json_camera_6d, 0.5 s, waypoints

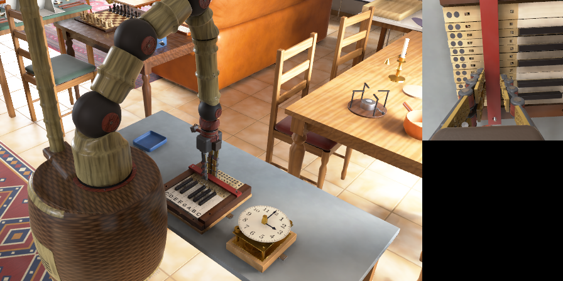R -10 125 1684, -2 84 54, -68 38 -63, 25. Base. Camera 1095, 2 -84 -54
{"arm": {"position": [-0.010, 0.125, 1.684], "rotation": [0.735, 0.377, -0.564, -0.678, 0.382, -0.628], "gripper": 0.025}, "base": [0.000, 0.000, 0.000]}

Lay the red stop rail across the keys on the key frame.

{"arm": {"position": [-0.014, 0.125, 1.686], "rotation": [0.735, 0.380, -0.561, -0.677, 0.383, -0.628], "gripper": 0.001}, "base": [0.000, 0.000, 0.000]}
